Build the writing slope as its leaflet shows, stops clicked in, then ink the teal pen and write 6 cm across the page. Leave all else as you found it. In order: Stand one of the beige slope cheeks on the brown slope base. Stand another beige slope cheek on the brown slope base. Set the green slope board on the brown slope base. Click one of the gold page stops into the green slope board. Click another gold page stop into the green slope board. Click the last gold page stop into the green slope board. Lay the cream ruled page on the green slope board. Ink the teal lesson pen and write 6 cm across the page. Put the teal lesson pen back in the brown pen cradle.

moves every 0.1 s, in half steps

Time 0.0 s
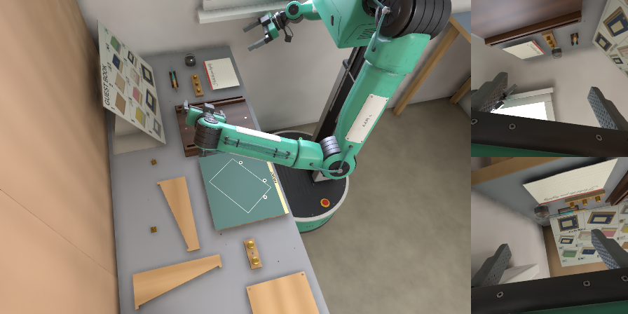C558 R515724534415551488513499401110e648664523 L476713429488552585406468507110e574698373

R502498502 L502498502
Re501498510
Re503498522
hold
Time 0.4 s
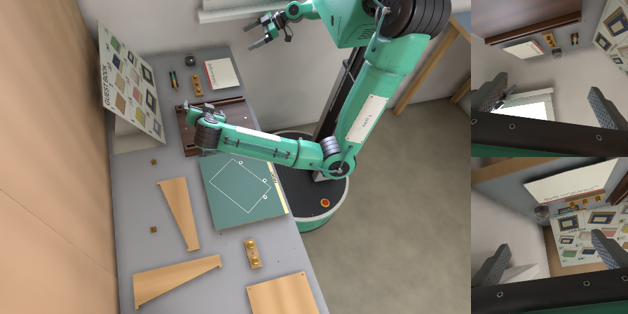C558 R515724534415551488513499401110e648664526 L476713429488552585406468507110e574698373

R502500500
hold
hold
hold
hold
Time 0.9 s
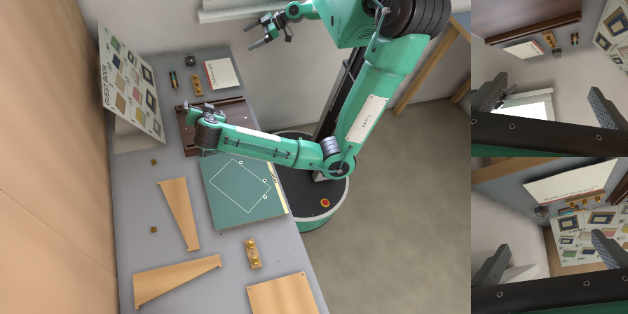C558 R515724534415551488513499401110e648664526 L476713429488552585406468507110e574698373

B500504500
B502513502
B504525503
B505538504
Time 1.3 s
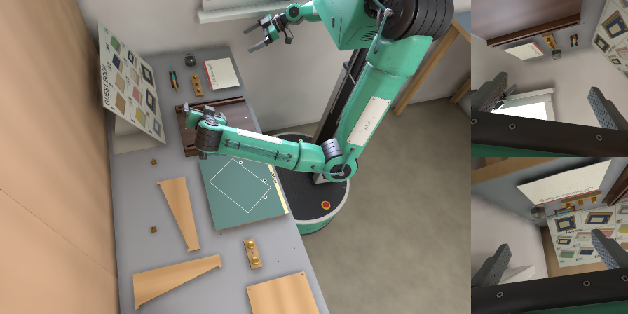C558 R515724529415551487514498401110e648664521 L476712424488552584406468506110e574698368

B506549506
B507556507
B508561508
B508563508
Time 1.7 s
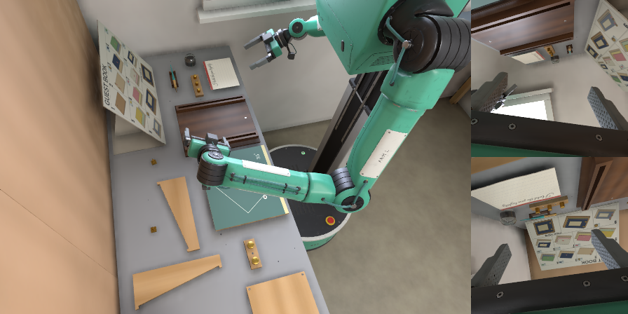C558 R515724503415551486516498401110e649664498 L479713397486552584405468504110e578698344

B508562507
B508559507
L502498502 B507552506
B505543505
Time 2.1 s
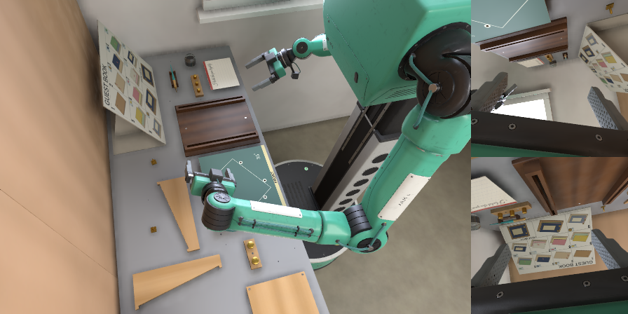C558 R516724475415551484518499402110e650664474 L482713369484552584405468502110e582698318

B504532504
B503520503
hold
hold
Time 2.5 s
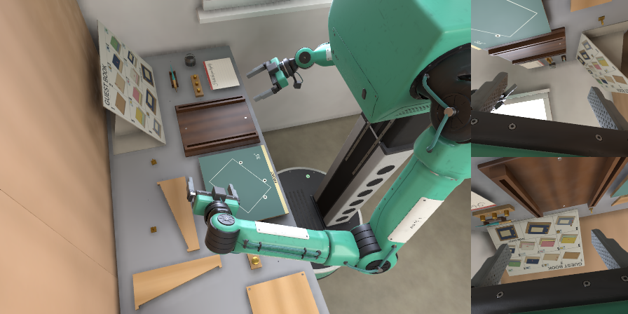C558 R517724465416551484518499402110e650664466 L484713358484552584405468501110e584698309

hold
hold
hold
hold
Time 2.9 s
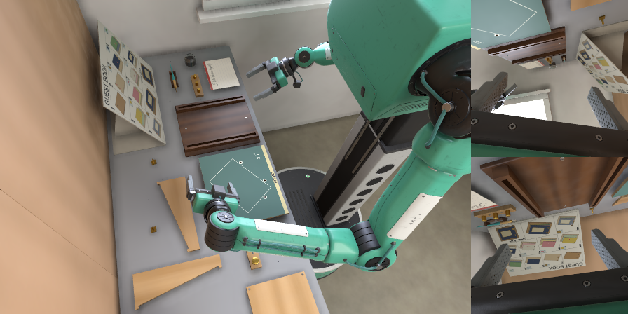C558 R517724466416551483518499402110e651664465 L484713359484552584405468502110e584698309

hold
hold
R493496488500494502500 L498502500496502502488
R484490469498488502500 L494506496492506505500
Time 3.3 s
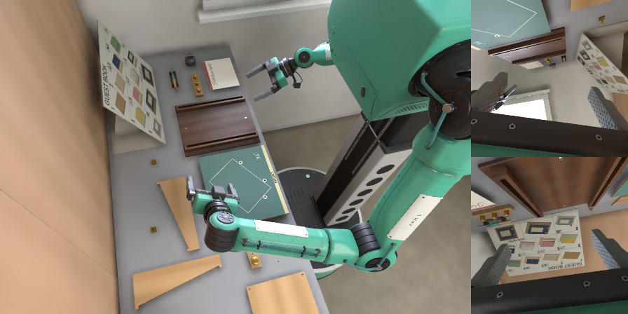C558 R516724465416550482520499402110e650664466 L483713359484553584406467502107e584698309

R473484450498480504500 L490512493490508507500
R464482434498472506500 L485518489487510509500
R457478423499466508500 L483522487483514511500
R455476417499464508500 L481522485481516513500
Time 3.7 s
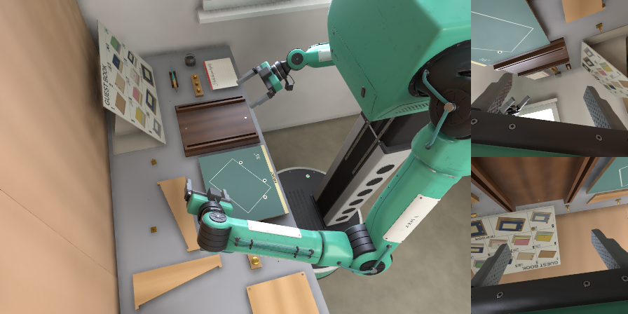C558 R509720451419547466538499408110e644671472 L480717357487559579408462513098e579696306

R459474417499464508500 L479524483479516513500
R463474418501464508500 L479524481479516513500
R467474420503464508500 L478524477479518513500
R471474426505464508500e430546539 L478522475479518513500
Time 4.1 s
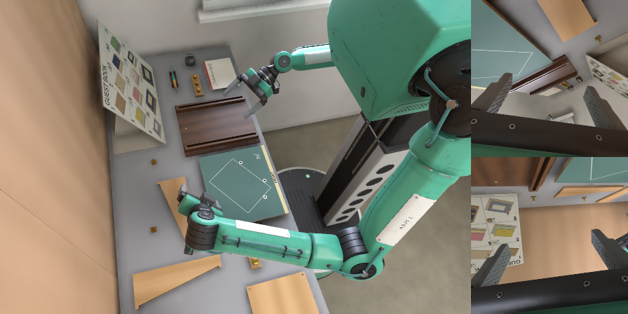C558 R500715433428543446561503421110e631682478 L475722352490570571415457531098e572693303

R476474431507464508500e428542541 L478520473479518511500
R480476435509464507500e426540533 L480520471479518511500
R484476441509464507500e426536527 L480518469479518511500
R488476445511466509500e426534527 L480518465477518510500
